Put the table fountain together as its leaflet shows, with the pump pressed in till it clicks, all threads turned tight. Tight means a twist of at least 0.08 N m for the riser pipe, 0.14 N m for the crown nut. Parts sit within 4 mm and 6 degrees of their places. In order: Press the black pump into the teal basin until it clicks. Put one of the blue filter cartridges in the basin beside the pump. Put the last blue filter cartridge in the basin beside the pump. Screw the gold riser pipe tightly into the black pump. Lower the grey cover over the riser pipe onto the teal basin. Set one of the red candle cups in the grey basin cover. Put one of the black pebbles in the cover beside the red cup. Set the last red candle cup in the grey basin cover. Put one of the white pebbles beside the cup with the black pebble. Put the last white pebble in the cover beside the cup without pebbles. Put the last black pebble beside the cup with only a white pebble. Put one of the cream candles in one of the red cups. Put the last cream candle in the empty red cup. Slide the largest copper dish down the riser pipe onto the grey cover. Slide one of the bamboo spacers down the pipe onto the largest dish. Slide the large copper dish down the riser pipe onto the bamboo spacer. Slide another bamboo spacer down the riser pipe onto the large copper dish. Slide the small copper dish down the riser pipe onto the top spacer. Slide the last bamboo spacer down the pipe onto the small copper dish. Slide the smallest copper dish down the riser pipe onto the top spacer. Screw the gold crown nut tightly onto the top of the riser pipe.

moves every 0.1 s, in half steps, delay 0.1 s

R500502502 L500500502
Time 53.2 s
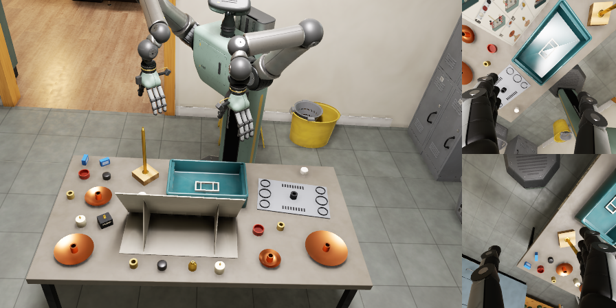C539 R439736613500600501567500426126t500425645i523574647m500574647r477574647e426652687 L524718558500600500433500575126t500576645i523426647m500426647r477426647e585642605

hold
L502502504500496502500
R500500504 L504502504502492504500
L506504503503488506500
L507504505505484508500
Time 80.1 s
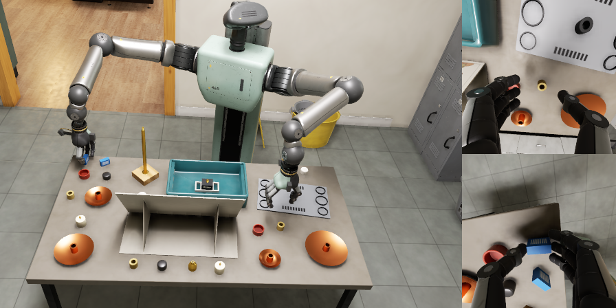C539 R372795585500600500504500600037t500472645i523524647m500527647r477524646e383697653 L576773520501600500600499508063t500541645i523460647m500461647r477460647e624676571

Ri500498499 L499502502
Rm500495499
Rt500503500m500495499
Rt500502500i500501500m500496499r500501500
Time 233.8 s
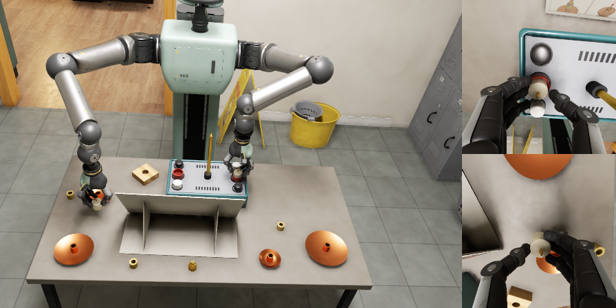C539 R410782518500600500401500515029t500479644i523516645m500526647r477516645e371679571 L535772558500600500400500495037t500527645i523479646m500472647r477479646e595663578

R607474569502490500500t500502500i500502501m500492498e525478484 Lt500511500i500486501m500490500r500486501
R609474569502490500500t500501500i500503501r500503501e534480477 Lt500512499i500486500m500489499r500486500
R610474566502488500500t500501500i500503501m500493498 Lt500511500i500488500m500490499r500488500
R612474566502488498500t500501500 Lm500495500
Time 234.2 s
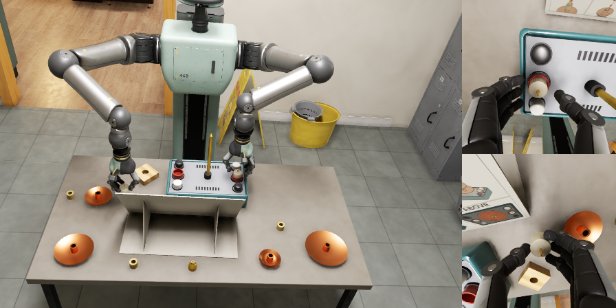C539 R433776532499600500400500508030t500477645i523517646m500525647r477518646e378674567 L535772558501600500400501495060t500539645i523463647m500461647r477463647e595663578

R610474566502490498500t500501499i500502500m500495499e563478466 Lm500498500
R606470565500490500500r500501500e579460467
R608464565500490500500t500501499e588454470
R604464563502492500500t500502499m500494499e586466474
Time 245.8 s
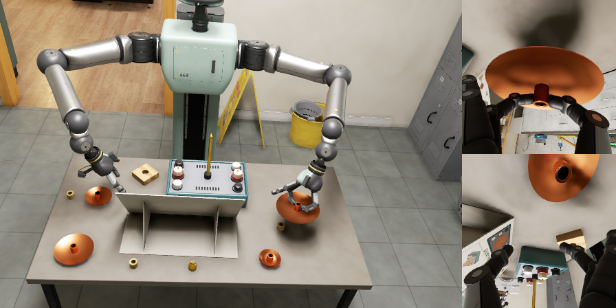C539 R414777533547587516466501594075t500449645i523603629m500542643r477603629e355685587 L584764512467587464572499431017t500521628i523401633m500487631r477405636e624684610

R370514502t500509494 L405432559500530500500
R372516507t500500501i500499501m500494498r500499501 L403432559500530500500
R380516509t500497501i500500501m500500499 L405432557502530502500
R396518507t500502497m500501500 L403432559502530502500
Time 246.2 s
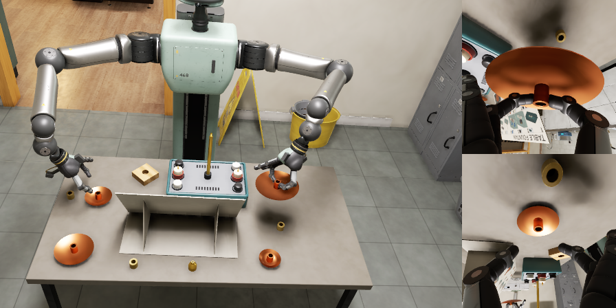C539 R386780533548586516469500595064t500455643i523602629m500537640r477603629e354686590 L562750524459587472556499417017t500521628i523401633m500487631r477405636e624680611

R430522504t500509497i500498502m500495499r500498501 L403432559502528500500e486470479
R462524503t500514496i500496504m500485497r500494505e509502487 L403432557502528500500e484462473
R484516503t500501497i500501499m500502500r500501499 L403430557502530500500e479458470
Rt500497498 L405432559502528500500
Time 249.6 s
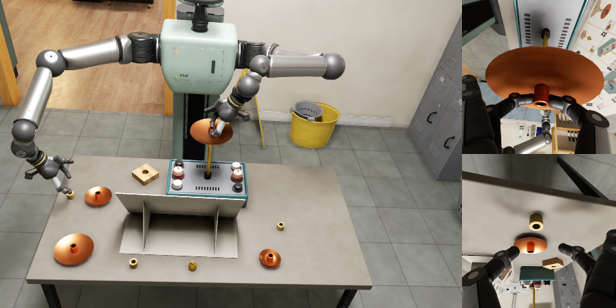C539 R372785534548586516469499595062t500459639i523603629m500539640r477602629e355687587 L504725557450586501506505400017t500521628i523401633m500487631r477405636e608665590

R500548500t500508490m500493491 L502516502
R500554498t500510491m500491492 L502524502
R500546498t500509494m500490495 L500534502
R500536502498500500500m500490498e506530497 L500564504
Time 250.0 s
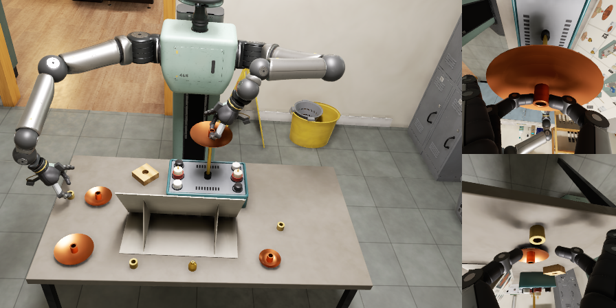C539 R372795533548586517469499595043t500469630i523603629m500530632r477602629e358692584 L504731557450586501506505400017t500521628i523401633m500487631r477405636e608667589

R502530502t500504499m500490499 L500592504e501540488
R500522502t500503500m500494499 L502606502e501550486
R500512500t500503501m500495500 L502604502e499548486
Rt500505501m500495500 L502602504e495550486
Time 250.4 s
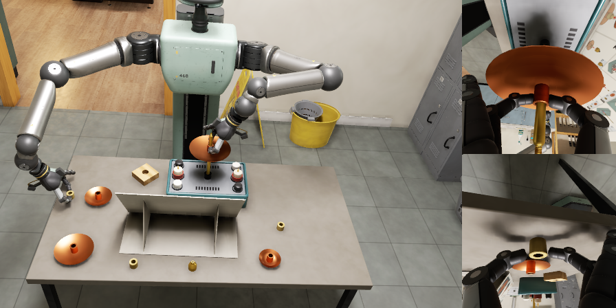C539 R372799533548586516469500595030t500473628i523603629m500521630r477602629e358696584 L504752557450587501506505400017t500521628i523401633m500487631r477405636e608677586

Rt500506501 L500596504e493548487
L500590502e495548488
Rt500500499m500497499 L500580502e495544490
Rt500503497i500497503m500491495r500497503 L502556502e497532494
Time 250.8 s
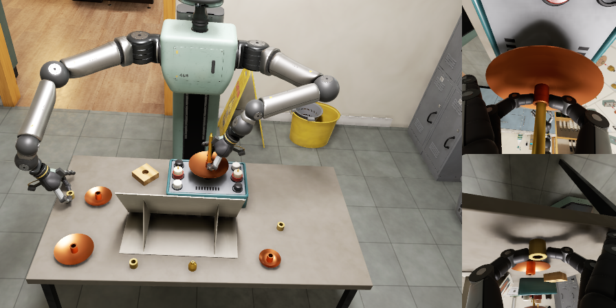C539 R372799533548586516469500595023t500477629i523603629m500518631r477602629e358696584 L504772558450587501506505400017t500521628i523401633m500487631r477405636e607687583

Rt500506496i500494505m500486492r500495504 L502528502e500514496
Rt500508496i500494505m500485492r500494505 L500514504500500500500e498506498
Rt500510496i500494505r500494505 L500508502e498500496
R502502502i500494505m500486493r500494505
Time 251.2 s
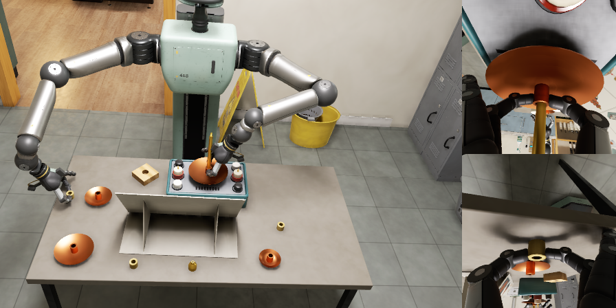C539 R372799534548586516469500595021t500477628i523599633m500516629r477597634e358696584 L504776558450587501506505400017t500521628i523401633m500487631r477405636e606690583

Rr500493505 L502502502
Ri500492506m500485493r500493504
Ri500492506r500493504
R502500500i500492506r500493504 Lt500493497i500497497m500512494r500497498
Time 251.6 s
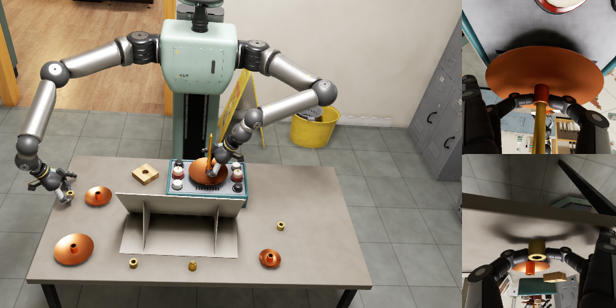C539 R372799534547586517469499595021t500477629i523596635m500516630r477587640e359696583 L504776558450587501506505400017t500521628i523401633m500487631r477405635e606689583

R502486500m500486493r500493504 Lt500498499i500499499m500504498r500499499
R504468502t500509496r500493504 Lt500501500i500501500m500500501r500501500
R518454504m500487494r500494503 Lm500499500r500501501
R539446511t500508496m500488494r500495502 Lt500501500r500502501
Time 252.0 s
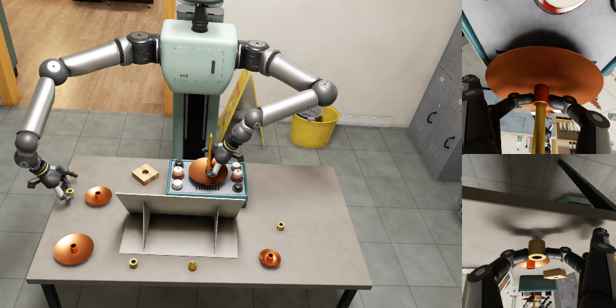C539 R374793534548586516469500595021t500477629i523590640m500516630r477580644e356692586 L504776558450587501506505400019t500522628i523405635m500485632r477405635e606689583

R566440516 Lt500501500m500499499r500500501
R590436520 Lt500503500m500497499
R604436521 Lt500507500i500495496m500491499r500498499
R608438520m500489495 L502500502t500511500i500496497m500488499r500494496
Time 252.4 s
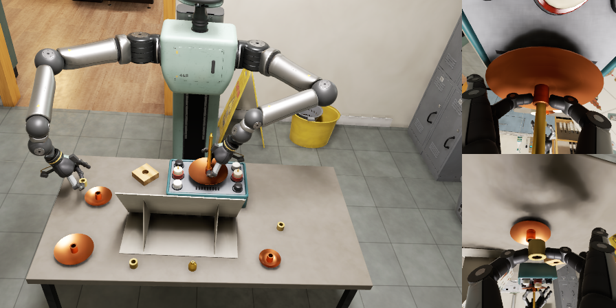C539 R391780537547587515469500595010t500481627i523589640m500509627r477577645e351688595 L504776558450587501506505400026t500525628i523406636m500482631r477405635e606689583

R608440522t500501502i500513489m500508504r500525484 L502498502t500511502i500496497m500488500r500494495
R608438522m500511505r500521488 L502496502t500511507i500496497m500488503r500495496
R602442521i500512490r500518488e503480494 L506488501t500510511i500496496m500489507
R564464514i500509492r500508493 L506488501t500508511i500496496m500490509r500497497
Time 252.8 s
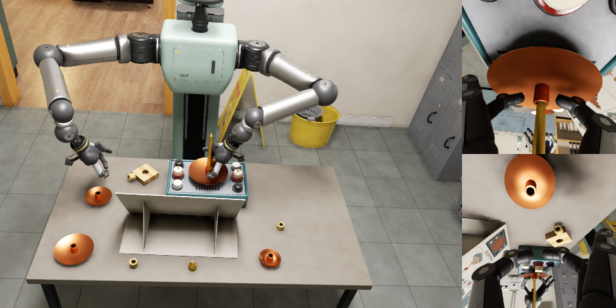C539 R414766541547587515469500595015t500482629i523597634m500515630r477598633e350685596 L505775558450587501506505400053t500538634i523402633m500467634r477399631e607689584

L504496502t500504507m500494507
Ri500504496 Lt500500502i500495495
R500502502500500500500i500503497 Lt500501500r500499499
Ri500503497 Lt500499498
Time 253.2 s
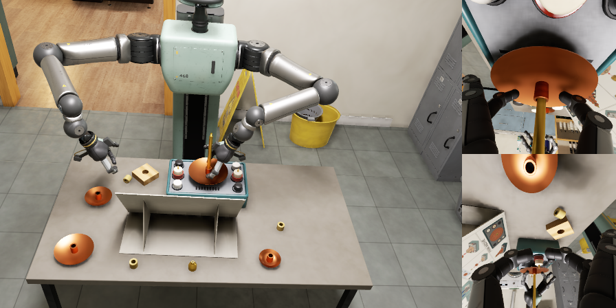C539 R417765542547587515469500595017t500482629i523600631m500516630r477602629e350684595 L505774558450587501506505400064t500542641i523403634m500461640r477398629e607688584

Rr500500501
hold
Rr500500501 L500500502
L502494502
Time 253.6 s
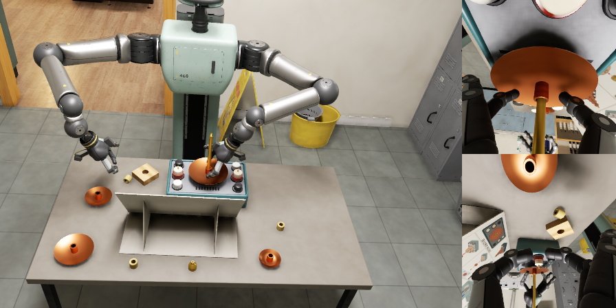C539 R417765542547587515469500595017t500482629i523600631m500516630r477602630e350684595 L505774558450587501506505400063t500541639i523402633m500461641r477398629e607688584

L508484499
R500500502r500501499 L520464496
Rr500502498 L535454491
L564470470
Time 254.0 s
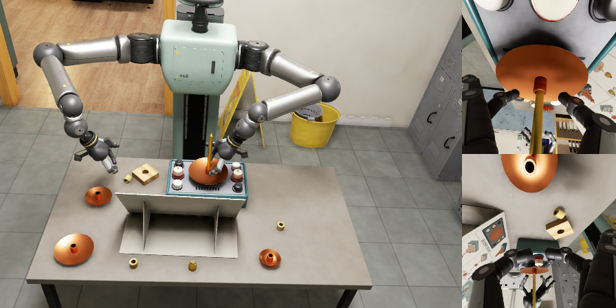C539 R417765542547587515469500595017t500482629i523600631m500517630r477601631e350684595 L509767556450587501506505400062t500541639i523402633m500461641r477398629e611685588

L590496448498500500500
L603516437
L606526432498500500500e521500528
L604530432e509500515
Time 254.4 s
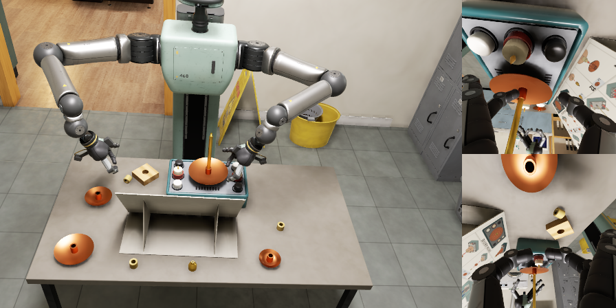C539 R417765542547587515469500595017t500482629i523600631m500517630r477601631e350684595 L531769544450586500506504400062t500541639i523402633m500461641r477398629e617685596

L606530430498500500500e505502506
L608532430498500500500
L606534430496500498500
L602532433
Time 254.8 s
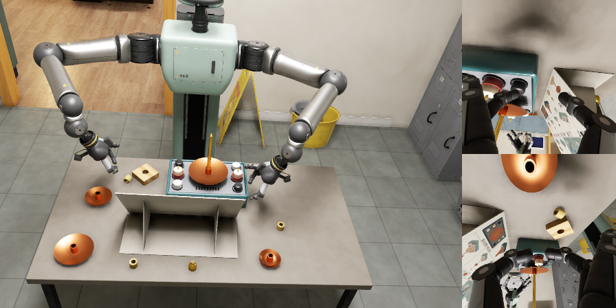C539 R417765542547587515469500595017t500482629i523600631m500517630r477601631e350684595 L554776528450586499505502400062t500541639i523402633m500461641r477398629e616686595

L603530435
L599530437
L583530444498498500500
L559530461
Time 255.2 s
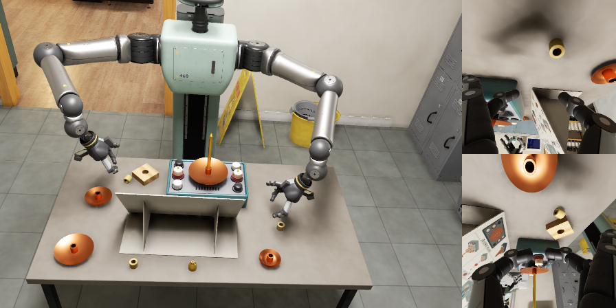C539 R417765542547587515469500595017t500482629i523600631m500517630r477601631e350684595 L575782515450586499505501400062t500541639i523402633m500461641r477398629e610688587

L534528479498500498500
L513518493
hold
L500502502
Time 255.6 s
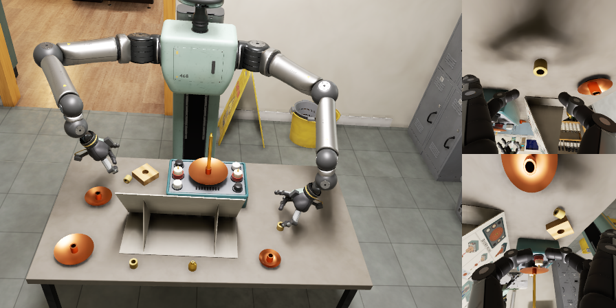C539 R417765542547587515469500595017t500482629i523600631m500517630r477601631e350684595 L579786512450587498505501400062t500541639i523402633m500461641r477398629e607690584

hold
Rt500500501m500501501
Rt500492508m500508508
Rt500475517m500526517
Rt500458517m500540516
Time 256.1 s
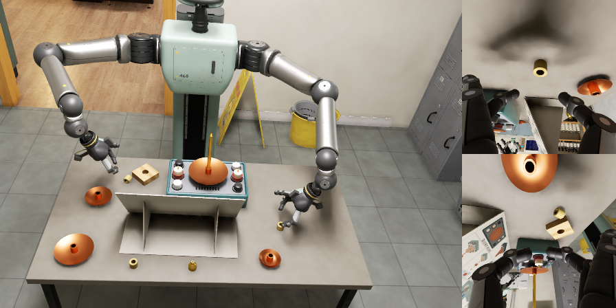C539 R417765542547587515469500595034t500474637i523600631m500526640r477601631e350684595 L579786512451587498505500400062t500541639i523402633m500461641r477398629e607690584

Rt500454509i500502498m500544508
Rt500465501
Rt500479497m500519498
Rt500490497
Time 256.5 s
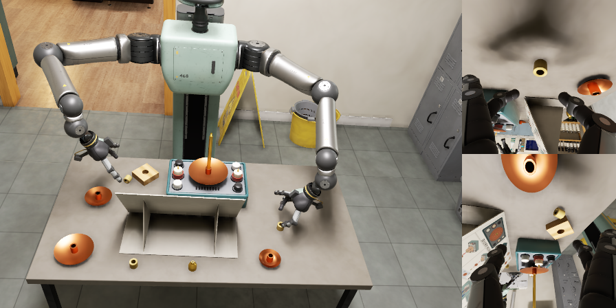C539 R417765542547587515469500595123t500429647i523600632m500570648r477601631e350684595 L579786512451587498505500400062t500541639i523402633m500461641r477398629e607690584

Rm500504499
R500504504504506502500t500500499i500503497m500498499r500502498
R503510514521526508500t500504500m500494500
R506518522540548517500t500507500m500492500
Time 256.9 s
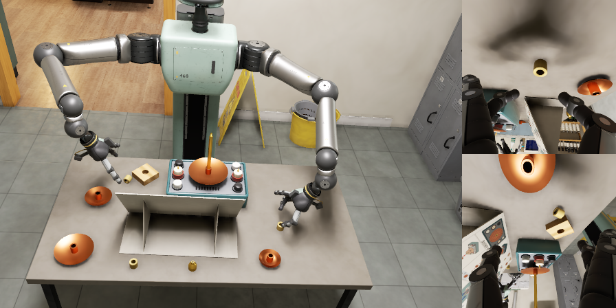C539 R417766543546587517477493597125t500428645i523599632m500570647r477600631e351684595 L579786512451587498505500400062t500541639i523402633m500461641r477398629e607690584

R506524526552564523500t500510500m500491500
R506528526559574529500t500510499m500490499
R508528525561574535500t500508499m500490499e530492453
R508528523560576539500t500507500m500489500e534480453
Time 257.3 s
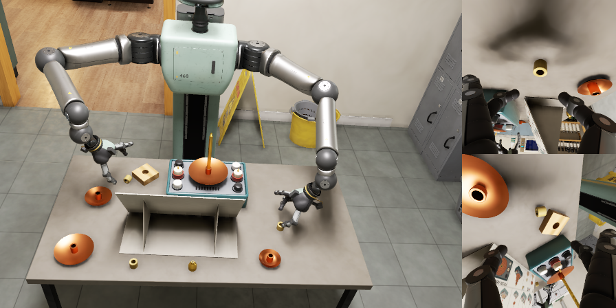C539 R419772549539586534539451578099t500439645i523599633m500556646r477600631e355685587 L579786512451587498505500400062t500541639i523402633m500461641r477398629e607690584

R506526522558576543500t500506500m500489500e534488455
R506526524556574545500t500506500m500489500e540490454
R506526524555574551500t500507500m500489500e542494452
R506528524553574555500t500508500m500489500e544498454
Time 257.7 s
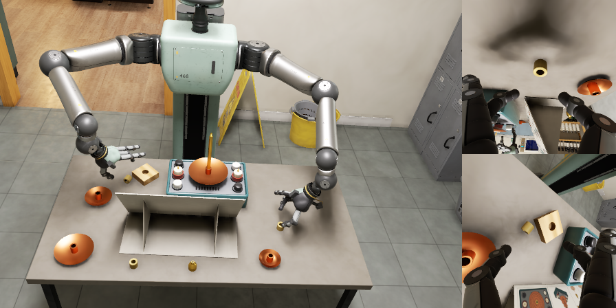C539 R420776553533582547582451529082t500445645i523599633m500545646r477600631e364682578 L579786512451587498505500400062t500541639i523402633m500461641r477398629e607690584

R506530526549570556500t500509500m500489500e542504458
R506532524545566558500t500509500m500495500e544506458
R506536520539556551500t500509499m500496500e541522464
R503538516528542540500t500509499e532528475
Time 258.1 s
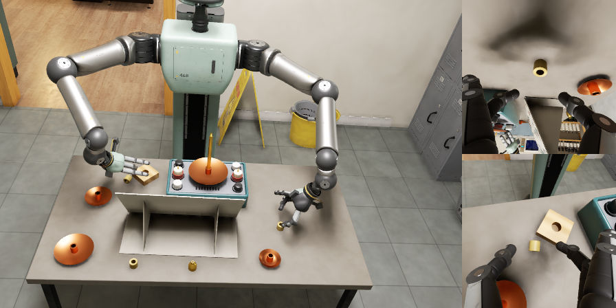C539 R421783558526576560596489473064t500454645i523599633m500536647r477600631e373685569 L580786512451587498505500400062t500541639i523402633m500461641r477398629e607690584

R501524510514522521500t500509500m500498500
R500508504505506506500t500501500m500496500
Rt500506500i500502498m500488498r500501499
Rt500502500i500504496m500499500r500502498
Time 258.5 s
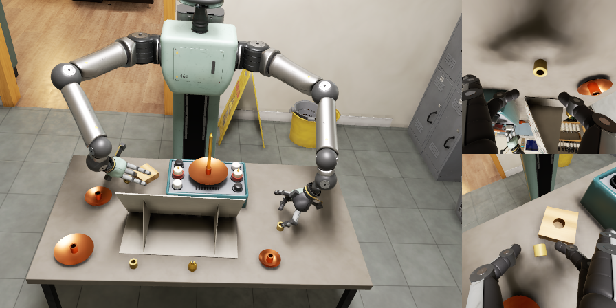C539 R421786559525574563593500463049t500461645i523598633m500529646r477600632e375687567 L580786512451587498505500400062t500541639i523402633m500461641r477398629e608690584

R500506502t500505500i500504496m500501500
R502528502500494500500t500505500m500501501r500503497
R504546502500490500500t500505500
R504550502498492500500t500502500m500499500
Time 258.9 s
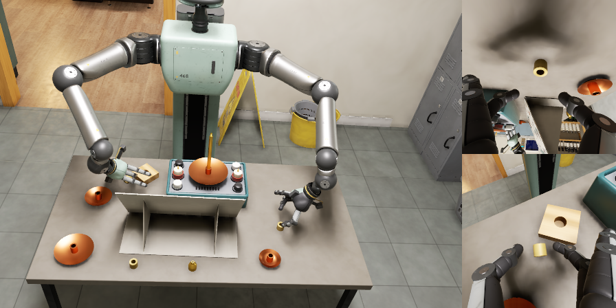C539 R422791559522574564594500467047t500466645i523598633m500530647r477599632e378690565 L580786512451587498505500400062t500541639i523402633m500461641r477398629e608690584

R500542502t500505499i500504497m500492498r500502498
R498530502t500502500i500504496m500499500r500504497
R500520502t500504499m500495499r500503497
R500512500t500501500m500504501r500504496
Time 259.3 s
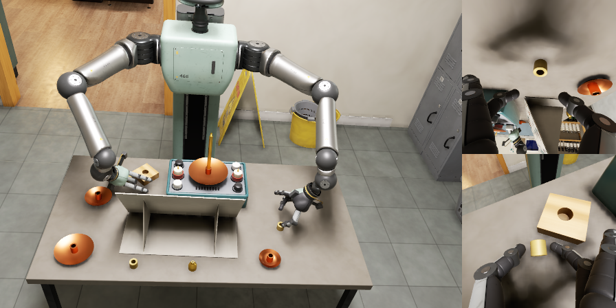C539 R422798560521574563595500468040t500469645i523601630m500526646r477601631e380694564 L579786512451587498505500400062t500541639i523402633m500461641r477398629e608690584

Rm500503501r500502498
hold
R500502502
R500502502
hold
Rt500501501m500497500
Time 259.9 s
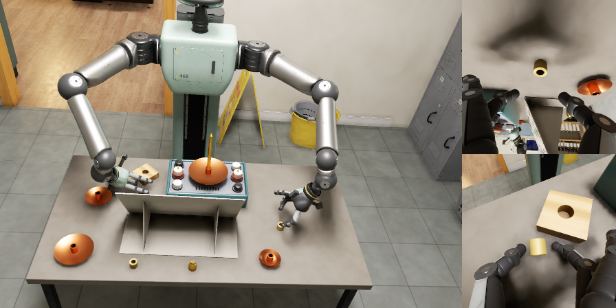C539 R422798559521574563595500468042t500469645i523602629m500529647r477603629e380694564 L580786512451587498505500400062t500541639i523402633m500461641r477398629e608690584

Rt500505501m500494500
Rt500508500m500491500
Rt500511500m500489500
Rt500506500m500494500
Rt500506500m500495500
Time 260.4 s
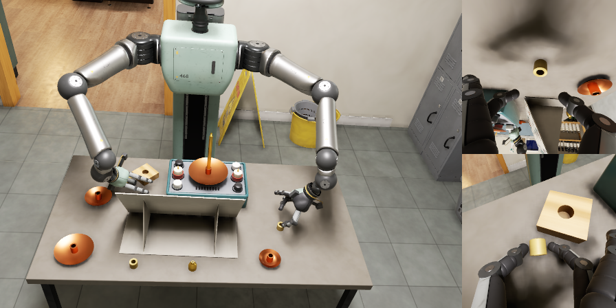C539 R422798559521574563595500468025t500476645i523602629m500519647r477603629e380694564 L580786512451587498505500400062t500541639i523402633m500461641r477398629e608690584

Rt500502499m500497499
Rt500507498i500498502m500490496r500497503
Rt500511496i500496504m500483493r500494505
Rt500509497i500494505m500486495r500494505
